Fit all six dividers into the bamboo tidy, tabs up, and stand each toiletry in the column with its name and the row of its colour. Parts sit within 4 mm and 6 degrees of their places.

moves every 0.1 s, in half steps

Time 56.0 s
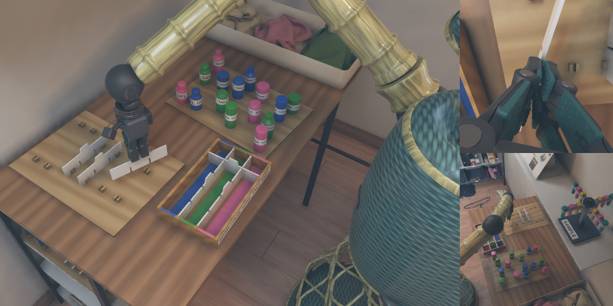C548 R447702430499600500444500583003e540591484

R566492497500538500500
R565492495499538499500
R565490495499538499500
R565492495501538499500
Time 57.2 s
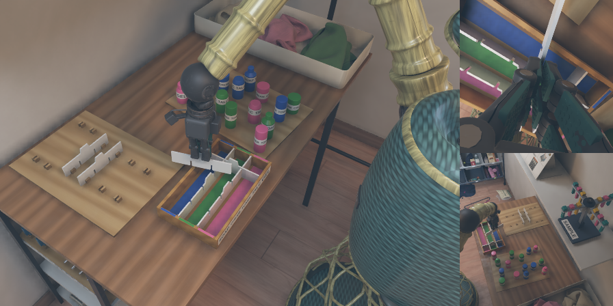C548 R490697427500600500527500596003e569562473

R564492494501536499500
R558496494499534499500
R547510497497528494500
R534522499497520492500
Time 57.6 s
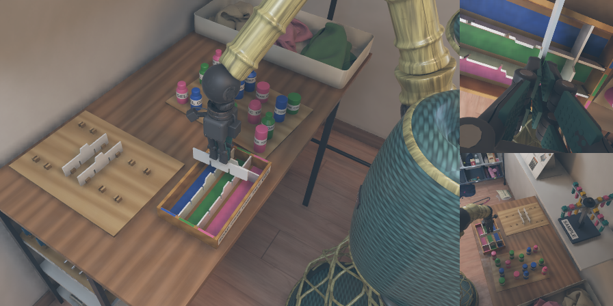C548 R502698426502600499548500587003e577556467

R517528500497510492500
R506522500496502493500
R501512499
R500504500
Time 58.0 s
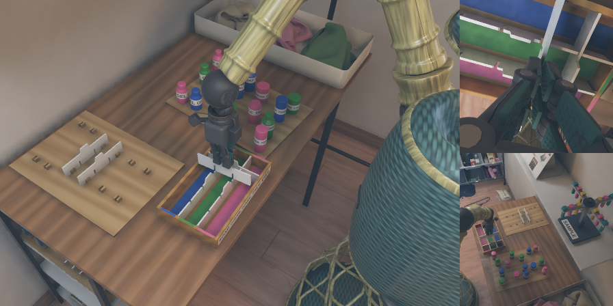C548 R503702426506600496551500586003e574558469

hold
hold
R499506499
R497514500
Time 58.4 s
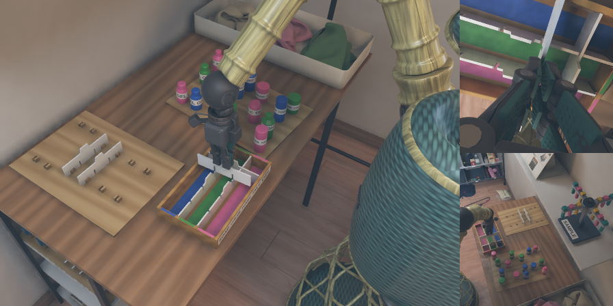C548 R503703426506600497551500586003e573558468

R497518500
R497516500
R497512500501500501500
R499508501503500503500
